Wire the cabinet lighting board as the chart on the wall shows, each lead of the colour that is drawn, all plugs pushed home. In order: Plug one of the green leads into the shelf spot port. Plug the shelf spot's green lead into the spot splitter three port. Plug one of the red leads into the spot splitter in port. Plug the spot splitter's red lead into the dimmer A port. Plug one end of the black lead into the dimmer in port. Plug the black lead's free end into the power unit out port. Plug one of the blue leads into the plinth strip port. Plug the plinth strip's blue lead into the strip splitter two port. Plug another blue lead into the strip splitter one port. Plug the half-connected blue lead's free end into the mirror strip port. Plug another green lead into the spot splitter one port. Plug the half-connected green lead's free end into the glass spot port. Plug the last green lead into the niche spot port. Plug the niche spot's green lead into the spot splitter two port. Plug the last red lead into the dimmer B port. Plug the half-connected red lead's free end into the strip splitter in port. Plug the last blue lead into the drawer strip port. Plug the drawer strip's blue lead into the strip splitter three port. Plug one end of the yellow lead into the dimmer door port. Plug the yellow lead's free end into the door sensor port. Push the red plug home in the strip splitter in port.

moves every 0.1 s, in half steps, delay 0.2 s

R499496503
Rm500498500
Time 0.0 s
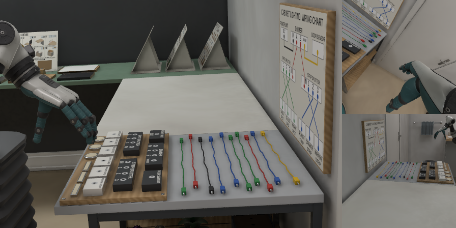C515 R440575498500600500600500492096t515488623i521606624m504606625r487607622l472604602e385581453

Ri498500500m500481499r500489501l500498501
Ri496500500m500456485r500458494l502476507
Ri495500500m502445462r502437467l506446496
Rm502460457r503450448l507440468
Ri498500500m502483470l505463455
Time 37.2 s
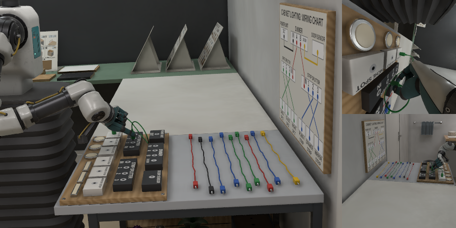C515 R459619647573560534457502590003t517533624i516557625m507544565r490543557l478541552e360591594

R501504502
R501504502
R501506502
R501506502t501507498
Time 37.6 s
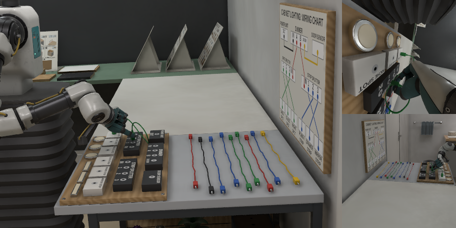C515 R459620647573560534457501590003t516533624i516557625m507544565r490543557l478541552e360592594

R501506502t502508498i501493498
R501502502t501506498i500494498m500500499r500500499
Rt501505499i500495499
R501500502t501506498i501493498
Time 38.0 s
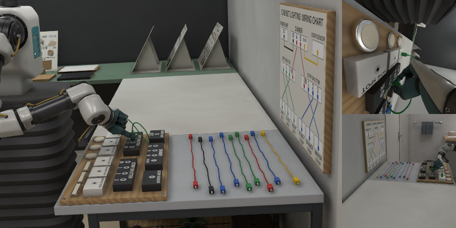C515 R459621647573560534457501590002t517534624i516558625m507544565r490543557l478541552e359593595

Rt501508498i501492498
Rt502510497i502491497l500500499
Rt502511497i502489496m500501499
Rt502512496i502488495
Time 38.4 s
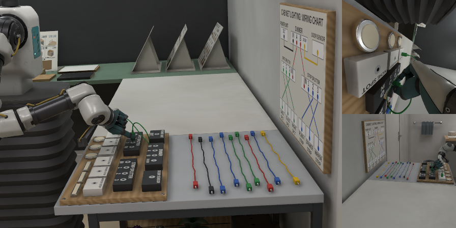C515 R459621647573560534457501590002t516534624i516558625m507544564r490543557l478541552e359593596

Rt502513496i502487495
hold
R501502502t502520492i503480492l501500500
R501504502t503528488i505473487
R500508500i506473486
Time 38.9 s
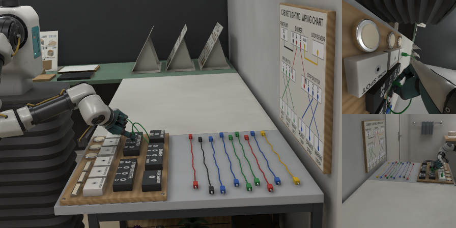C515 R459621647573560534457501590002t517534624i516557625m507545563r490543556l478541551e359593596

R502510499t504528488i506472486
R502512499
R504512499
R505514496498502501500
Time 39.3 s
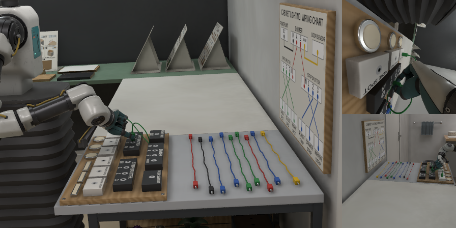C515 R459622647573559534457501590001t516535624i516557625m507545563r490543556l478541551e359593596

R505516496
R505518496
R506520498
hold
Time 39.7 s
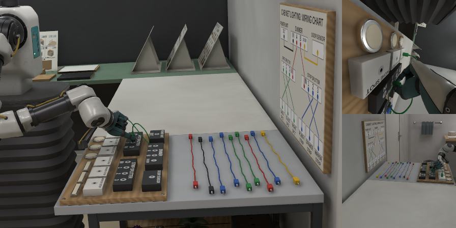C515 R459623647573559534457502590000t515536623i516557625m507545563r490543556l478541551e359594597

R508514497
Rt504527488i506471485r499501499
R509512495
R507512495
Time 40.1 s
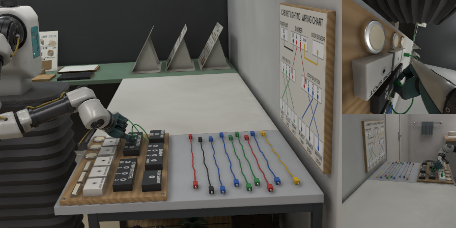C515 R459624646573559534457502590000t515537623i516558625m507545563r490543556l478541551e359594597

R505512496
hold
R506510498
hold
hold
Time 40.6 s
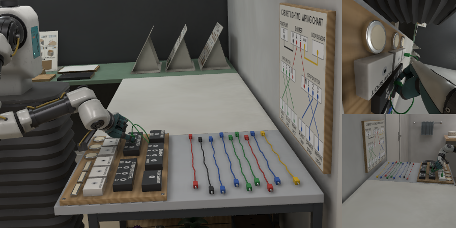C515 R459624646573559534457501590000t513537623i516559626m507545563r489543556l478541551e359594597

R503504501t503514495i503484494
R501498504t499500500i500499500
R501496504t500498500i500502500
Rt500496500i500504500
Rt501494500i500506499m500500502r500499502l500499502
Rt501493501m500498506r500498505l501497503
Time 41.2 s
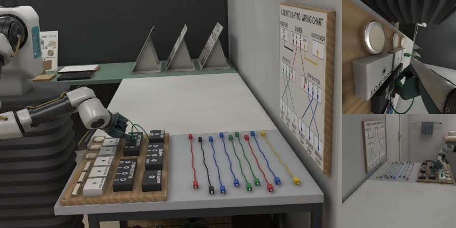C515 R459624646573560533457502590003t513535623i515561626m507545563r489543556l478541551e359594597

Rt501496501i499503500m499499504r500499504l501498505
R498494501t501498501i499500500m499498505r501497504
R488484496i500499500m500498504r501498504
R478468491i500499500l500500502
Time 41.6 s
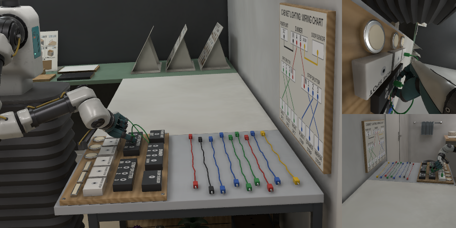C515 R459624646573560533457502590012t514529624i515567625m506544568r490542560l479539555e359594597

R473446489498502501500m500500502r500500502
R478426491497506503500m500501502r500500502l500500502
R491416493493508509500
R510414492488512515500l500500502
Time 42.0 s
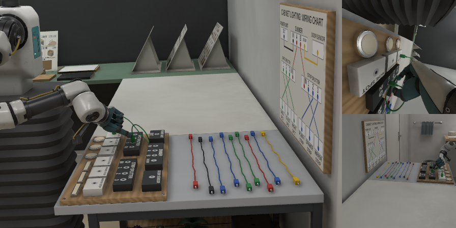C515 R456617644573560532458502591011t515528624i515566625m507542572r491540564l478539558e357584588

R527414486486514520500m499501501r499501501
R539416478484518521500m499501501
R554420462483528517500m500501501
R565432449482540510500
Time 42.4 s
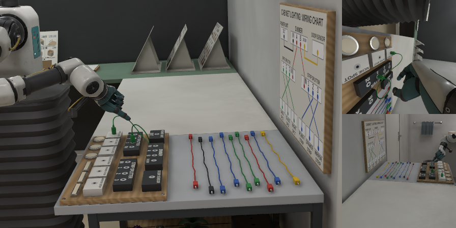C515 R457602641569570521465506594011t515528624i515566625m506543573r490540566l478539560e362566577

R568450442484550503500
R568468440486554496500
R561482444490556491500
R557490446493556487500
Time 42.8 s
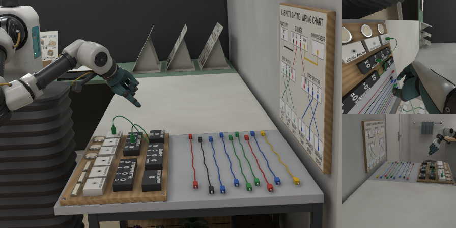C515 R469590630566575496490514599011t515528624i515566625m507544574r490540566l478539560e372575582

R560496441498558488500
R566500434500560489500
R572506428504564494500
R577514424508566497500
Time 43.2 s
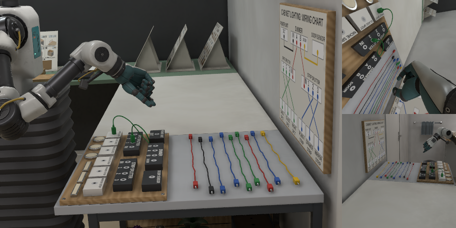C515 R480588617564570470527516595011t515528624i515566625m507544574r490540566l478539560e378587593

R580530421511568500500
R579552423510568503500
R568578434507562502500
R552594450503552501500
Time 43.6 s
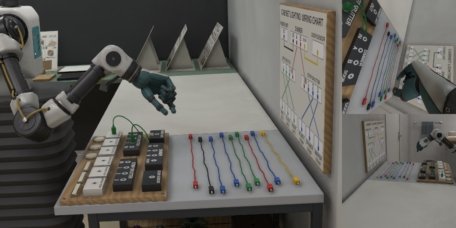C515 R495592602547573450565510576011t515528624i515566625m507544574r490540566l478539560e392596609

R538598463502540499500
R527584474499530498500
R514554485499516496500
hold
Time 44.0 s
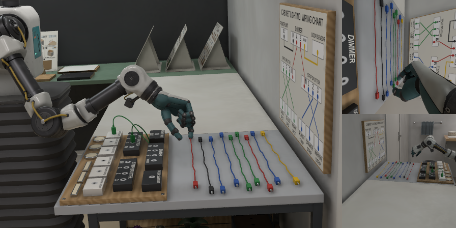C515 R504609592528576441585508551011t515528624i515566625m507544574r490540566l478539560e401599622

R498504501
R497500503498500501500
hold
hold
